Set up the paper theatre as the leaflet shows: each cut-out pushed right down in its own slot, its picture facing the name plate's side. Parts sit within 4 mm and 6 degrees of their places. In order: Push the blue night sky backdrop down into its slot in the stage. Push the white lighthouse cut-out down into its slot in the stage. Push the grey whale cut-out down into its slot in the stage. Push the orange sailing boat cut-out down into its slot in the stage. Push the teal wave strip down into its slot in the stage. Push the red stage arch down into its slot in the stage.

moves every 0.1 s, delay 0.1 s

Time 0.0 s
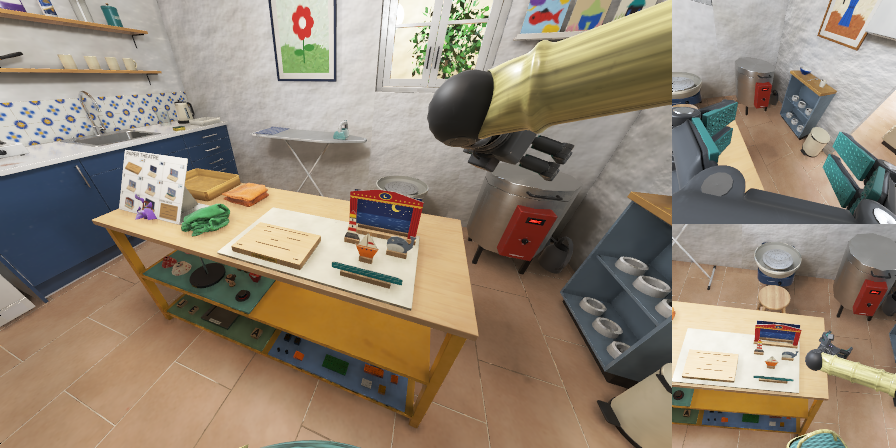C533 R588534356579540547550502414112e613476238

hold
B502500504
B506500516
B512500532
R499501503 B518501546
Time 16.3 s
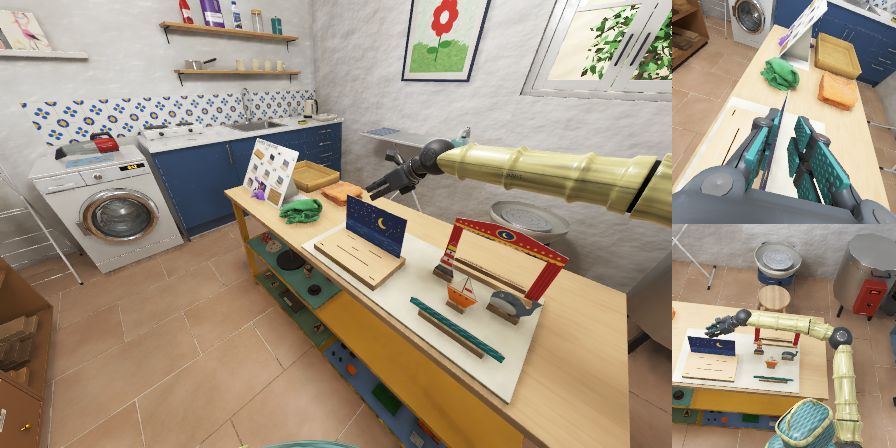C533 R535580420448565555572499569022e629534288

R534490473495500495500
R538497469493500494500
R540503467492500493500e518487472
R542509468492500492500e516488473
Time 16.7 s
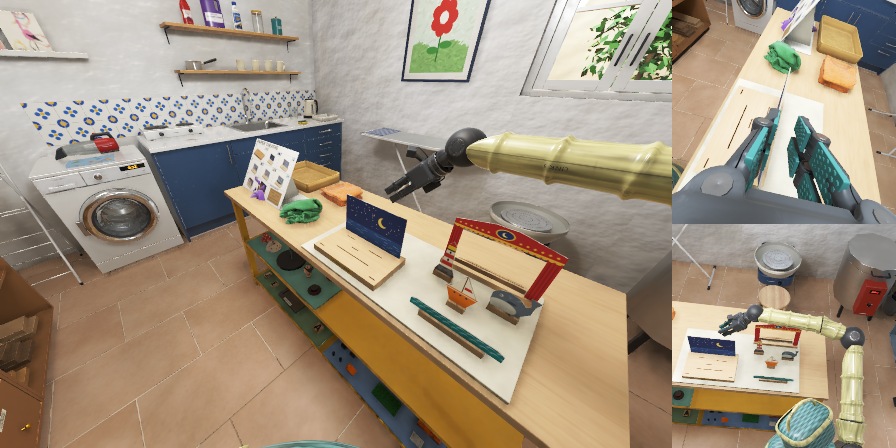C533 R550577409453573550572500569022e636529278

R541513468491500492500e515492476
R541516469491500492500e515495477
R542517471491500492500e514496478
R540519473492500493500e513498479
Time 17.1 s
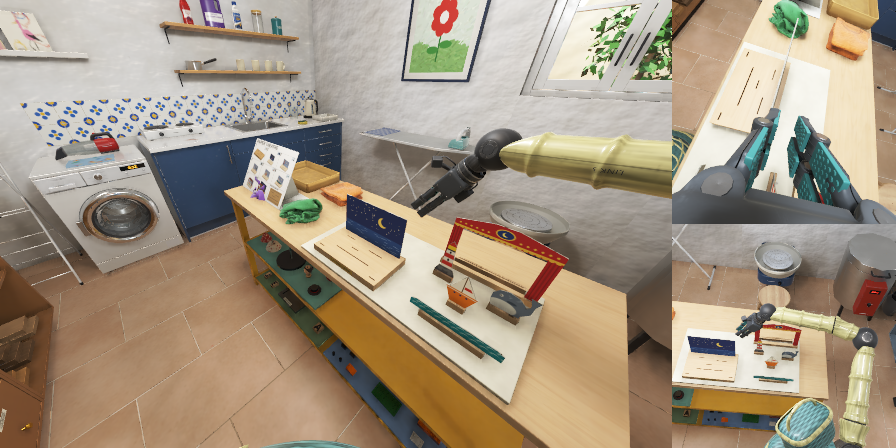C533 R571584393463584540573499569022e645525263

R536519477494500495500
R530518483495500496500
R523517488496499497500
R515514494498499497500
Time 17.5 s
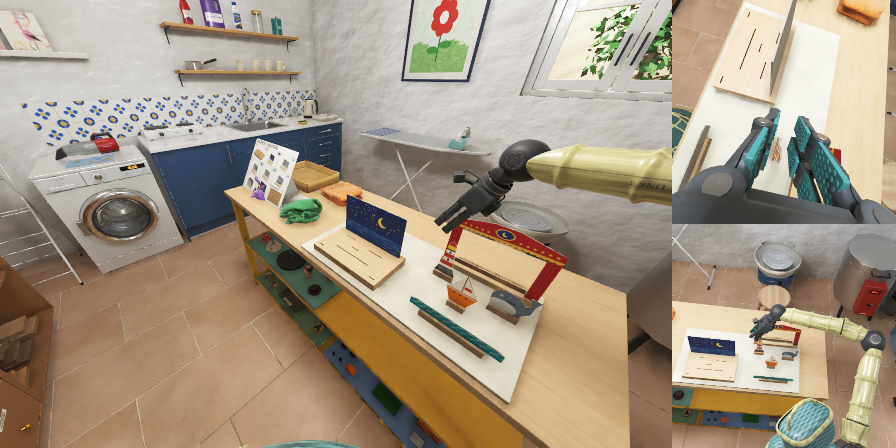C533 R584591386468588534572500569022e650527257

R510511498498500498500
R505507500
R502505501
hold
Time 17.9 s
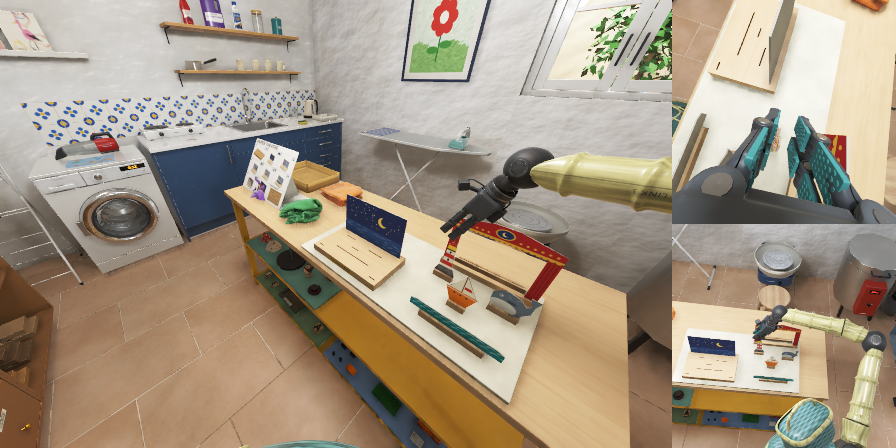C533 R587595385469590532572500569022e651528257

hold
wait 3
R500503501
R500507501
R500512500
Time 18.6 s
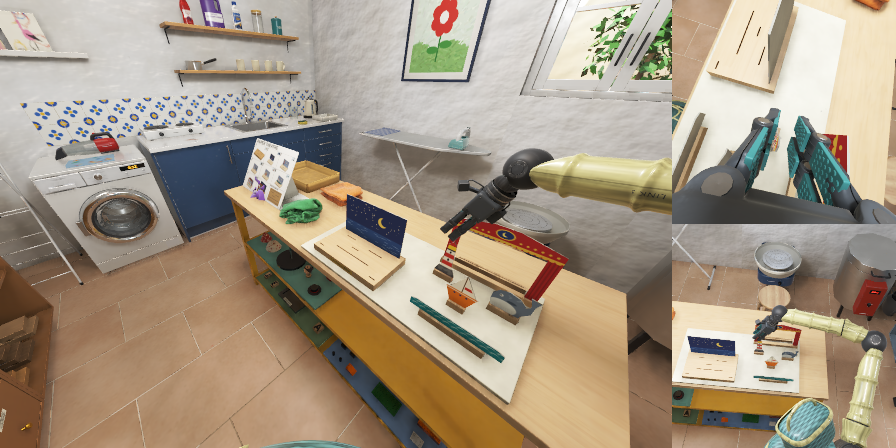C533 R587596385470590532572500569022e651528257

R500515500
R500517500
R500518500
R500516500
